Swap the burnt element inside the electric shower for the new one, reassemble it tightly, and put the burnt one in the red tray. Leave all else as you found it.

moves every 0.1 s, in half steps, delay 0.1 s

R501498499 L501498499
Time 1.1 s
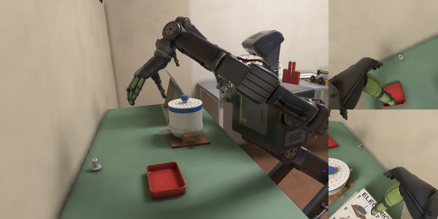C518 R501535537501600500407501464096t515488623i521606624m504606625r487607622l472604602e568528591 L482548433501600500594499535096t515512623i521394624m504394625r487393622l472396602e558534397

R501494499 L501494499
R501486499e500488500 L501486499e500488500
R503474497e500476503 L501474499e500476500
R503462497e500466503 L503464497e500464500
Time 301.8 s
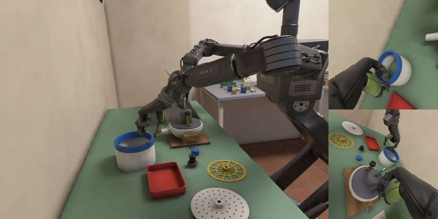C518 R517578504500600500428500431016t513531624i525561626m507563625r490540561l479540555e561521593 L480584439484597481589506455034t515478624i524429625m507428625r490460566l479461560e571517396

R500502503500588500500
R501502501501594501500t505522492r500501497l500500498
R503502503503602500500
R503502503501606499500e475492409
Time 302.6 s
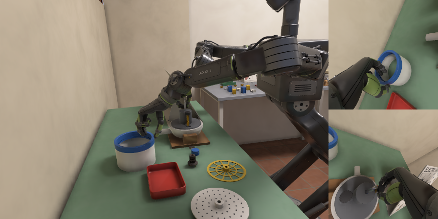C518 R517578504500600499426501567017t514530624i524562626m506561625r490542556l478541552e554521562 L480584439484597481589506455034t515478624i524429625m507428625r490460566l479461560e571517396

R503502503503556500500
hold
Rt506523492i498488496r500501499l500501499
hold
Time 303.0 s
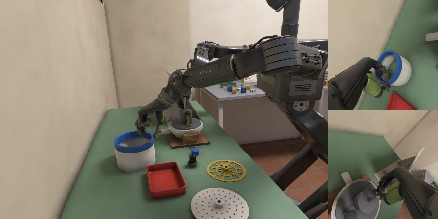C518 R517578504500600501445499583017t515530624i524562626m506561625r490542556l478542551e553522556 L480584439484597481589506455034t515478624i524429625m507428625r490460566l479461560e571517396

Rt503515496i498492498m500495498r500501500
R503502503500498500500t500504499i499498499m500499499r500500501l500499501
R501502501500490500500t499499500i500501500m500502500r500499501e503488506
R501500501500472500500t499497500i500503500m500504500r500499500e505468514
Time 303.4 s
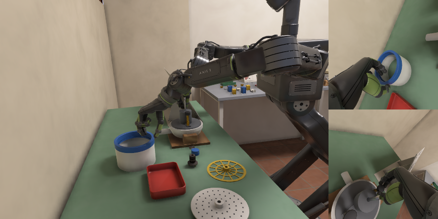C518 R517578504500600501442499581019t515529624i524563626m506562625r490542557l478541551e554520556 L480584439484597481589506455034t515478624i524429625m507428625r490460566l479461560e571517396

R503496503500450500500t499494500i500508500m500507501r500499501
R501494504499426499500t500492500i499509500m500509501r500499504l501499504
R501494504500408500500t500496500i500505500m500505501
R503494503500400500500t501499500m500502500l501499502
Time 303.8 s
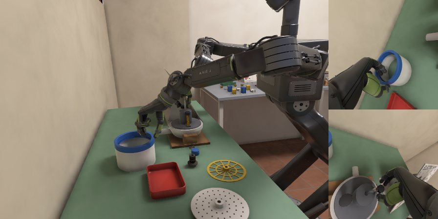C518 R517578504500600501409500542034t515522624i524571626m506571626r490541560l478540555e555516569 L480584439484597481589506455034t515478624i524429625m507428625r490460566l479461560e571517396

R503494500500398500500r500499505l501498503
R501496501499398501500e521510584
R500496500499412501500t500501500r500500504l501499503
R500494503499450501500r500500502
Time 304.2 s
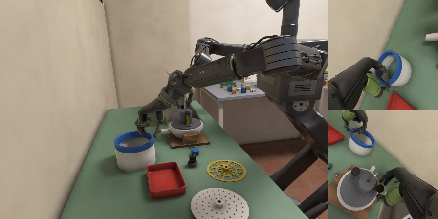C518 R517578504500600501405500470033t515523624i524571626m506570625r490540565l479538558e559518586 L480584439484597481589506455034t515478624i524429625m507428625r490460566l479461560e571517396

R501496501l500500501
R503498500497498500500r500500501l500500501
hold
Rl500501501
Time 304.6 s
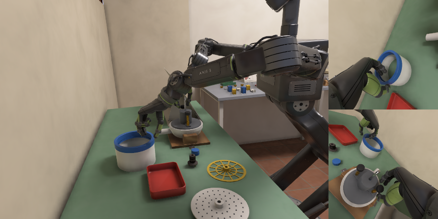C518 R517578504500600500407500463032t515523624i524571626m506570625r490540566l479538559e559518588 L480584439484597481589506455034t515478624i524429625m507428625r490460566l479461560e571517396

R501498501500490500500t500505500i500493500m500495500
R501500501500460500500e508496517
R503500503500432500500t500505500i500493499m500495500
R501500504500426500500t500504500i500493499m500495500
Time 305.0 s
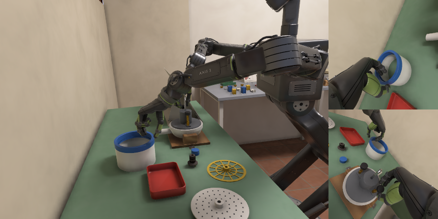C518 R517578504500600501421501439022t515528624i524564626m506565625r490540566l479539560e561518592 L480584439484597481589506455034t515478624i524429625m507428625r490460566l479461560e571517396

R501502504499432501500t500504500i500498500m500495500
R501502501499442501500t500499500m500495500
R504502502500454500500t500502499i499497499m500499499
R504504502500468500500t500511497i499493498m500497498r500500498l500500499
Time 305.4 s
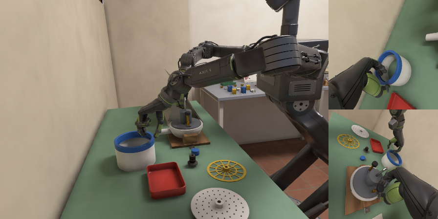C518 R517578504499600500455500411020t516528625i524564626m506561626r490540566l479539560e561524594 L480584439484597481589506455034t515478624i524429625m507428625r490460566l479461560e571517396

R506502503500478500500t501520494i498489496m500494496r500500497l501500497e497512497
R506502503501498499500t501523492i498487496m500492496
R504502502501526499500t501521493r500500497l501501497
R504500502500548500500r500500497l501500498
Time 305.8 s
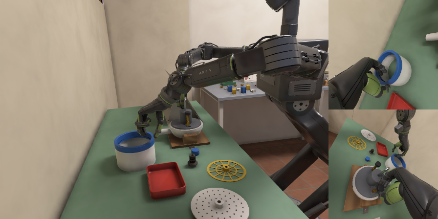C518 R517578504500600500455500411016t514530624i525562625m506561624r490540563l479540557e561523594 L480584439484597481589506455034t515478624i524429625m507428625r490460566l479461560e571517396

R503500503500564500500t503520493l500500498e500480494
R501502501500572500500t505520493r500500497l500500498e492510486
R500502503500582500500e484532474
R503502503500594500500m500491497r500501497l500501498
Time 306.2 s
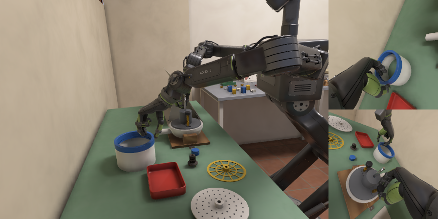C518 R517578504500600500416500446016t514530624i525562626m506562624r490540560l479540554e560524592 L480584439484597481589506455034t515478624i524429625m507428625r490460566l479461560e571517396

R503502503500604500500
R503502503501608499500e473490416
R503502503501608499500t505521493r500501498l500501498e476488407
R503502503501608499500e481490400
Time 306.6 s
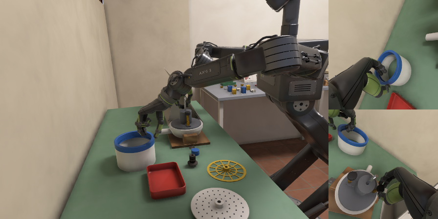C518 R517578504500600500402500522017t514530624i525562626m506561625r490541557l478541552e555523575 L480584439484597481589506455034t515478624i524429625m507428625r490460566l479461560e571517396

R501504501501608499500e487496398
R501504501501608499500m499492497r499502499e492504398
R503502503500580500500
R503502503500536500500
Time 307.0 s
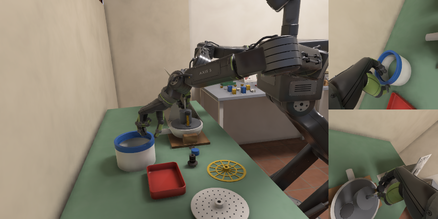C518 R517578504500600500441500581016t514530624i525561625m506561625r490543556l478542551e553522557 L480584439484597481589506455034t515478624i524429625m507428625r490460566l479461560e571517396

hold
hold
Rt506521493m500493497
R501502501501498499500t502510498i499495499m500497499
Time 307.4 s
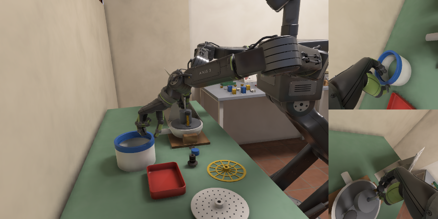C518 R517578504499600500445500583016t515530624i525562625m506560624r490543556l478542551e553523556 L480584439484597481589506455034t515478624i524429625m507428625r490460566l479461560e571517396

R501502501501494499500t499500500i500501500m500501500e503486500
R501500501500476500500t499498500i500502500m500503500e504472513
R503496503499454499500t500496500i500504500m500504500
R501494504499430499500t500494500i500508500m500508501r500498502l500499502
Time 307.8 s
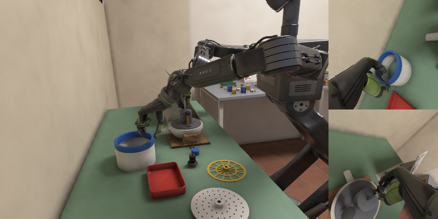C518 R517578504500600500430500572022t514527624i525564626m506563625r490543556l478542551e554519560 L480584439484597481589506455034t515478624i524429625m507428625r490460566l479461560e571517396

R503494503500410500500t501494500i499507500r500499504l500499503
R503494503500400500500t501498500i499504500r501497505l501497504
R501496501500398500500m501502500r500499506l501499505
R501496501499400501500r500500504e521508584
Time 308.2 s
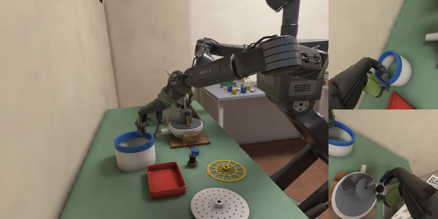C518 R517578504501600501400500508033t515523624i524570626m506570625r490540561l479539555e556518578 L480584439484597481589506455034t515478624i524429625m507428625r490460566l479461560e571517396

R501496501499406501500r500500504l500500503
R501496501499442501500
R501496501499478501500r500500502l500500502
hold
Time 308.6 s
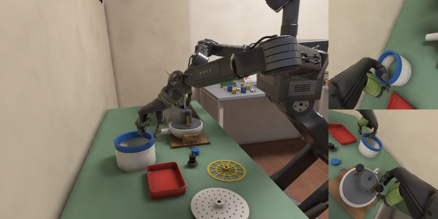C518 R517578505499600501407500463032t515523624i524570626m506570625r490540565l478539559e559520588 L480584439484597481589506455034t515478624i524429625m507428625r490460566l479461560e571517396

Rr500500501
R501498501499496499500t500505500i500494500m500495500
R501500501499466499500
R503502503500432500500t500505500i500494500m500495500e512502527
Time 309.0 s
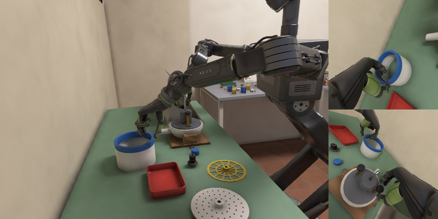C518 R517578504500600500412500453025t515526624i524566626m506567625r490540566l478539559e560521590 L480584439484597481589506455034t515478624i524429625m507428625r490460566l479461560e571517396

R503502503500424500500t500504500i500494500m500495500
R501500504499432501500t500504500i500494500m500495500
R501502501499442501500t500502500i500498499m500495500
R504504502500452500500t500504499i499495498m500498499
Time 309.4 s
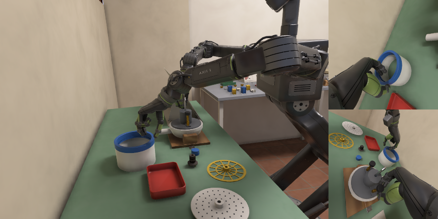C518 R517578504500600500446500416019t515528625i524563626m507562626r490540566l478539559e561523594 L480584439484597481589506455034t515478624i524429625m507428625r490460566l479461560e571517396

R507504502500464500500t501513496i499491497m500496498r500500498l501500498
R508502500500474500500t501520493i498487496m499494496r500500497
R507502502501496499500t502522493i498486496m499493497l501500497
R507502502501522499500t502520493r500500497e500482497
